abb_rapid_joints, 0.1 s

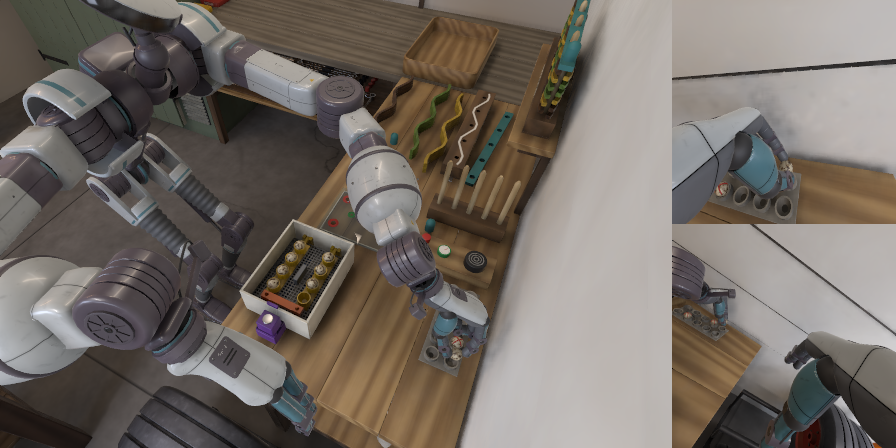R joints 134 74 -83 100 -100 74 -154, 750 -484 284, -1 0 -100, 100 0 -1, 119, tips 21 -14 152, 30 130 154, 6 130 155. L joints 120 -3 -93 50 52 -65 100, 1007 -203 77, 17 -32 -93, -87 -50 1, 8, tips 22 -39 153, 24 -78 154, 9 -56 80. Torso joints 353. Base. Camera 930 -586 880, -29 56 -78, 90 44 -2
T_ROB_R: MoveAbsJ [134.1,74.5,-82.9,100.2,-99.9,74.4,-153.6], vmax, fine, tool0;
T_ROB_R: g_MoveTo 119.0;
T_ROB_R: Set_thumb [21.3,-13.6,151.9];
T_ROB_R: Set_index [29.9,129.6,153.6];
T_ROB_R: Set_middle [5.8,130.3,154.5];
T_ROB_L: MoveAbsJ [119.8,-2.5,-93.2,50.1,52.3,-65.3,99.6], vmax, fine, tool0;
T_ROB_L: g_MoveTo 7.7;
T_ROB_L: Set_thumb [21.6,-38.7,153.0];
T_ROB_L: Set_index [23.9,-78.0,154.4];
T_ROB_L: Set_middle [8.6,-55.6,80.4];
Set_torso [352.7];
Set_base [0.0,0.0,0.0];

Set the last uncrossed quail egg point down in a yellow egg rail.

T_ROB_R: MoveAbsJ [134.1,74.5,-82.9,100.2,-99.9,74.4,-153.5], vmax, fine, tool0;
T_ROB_R: Set_thumb [21.2,-13.5,151.9];
T_ROB_R: Set_index [30.0,129.5,153.6];
T_ROB_R: Set_middle [5.7,130.2,154.5];
T_ROB_L: MoveAbsJ [120.7,-0.5,-92.9,57.5,51.0,-69.2,103.7], vmax, fine, tool0;
T_ROB_L: g_MoveTo 0.0;
T_ROB_L: Set_thumb [22.1,-43.2,151.8];
T_ROB_L: Set_index [24.6,-72.9,153.2];
T_ROB_L: Set_middle [8.6,-55.6,80.3];
Set_base [-0.1,-0.1,0.0];
